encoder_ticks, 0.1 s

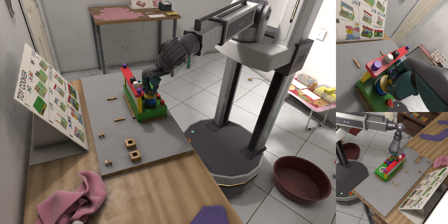R joints -16 88 129 -36 -95 100, 658 55 969, -1 0 -100, 8 -100 0, 7, tips 15 38 121, 23 62 122, 6 57 123, -8 29 69, -17 31 61. Torso joints 695. Base. Camera 1080 712 1473, -49 -62 -61, -81 59 4
1871,3045,129,1638,967,3187,7,15,38,121,23,62,122,6,57,123,-8,29,69,-17,31,61,695,0,0,2048

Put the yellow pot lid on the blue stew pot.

1872,3045,128,1638,967,3187,5,15,38,121,23,61,122,6,57,123,-8,29,69,-16,31,62,695,0,0,2048
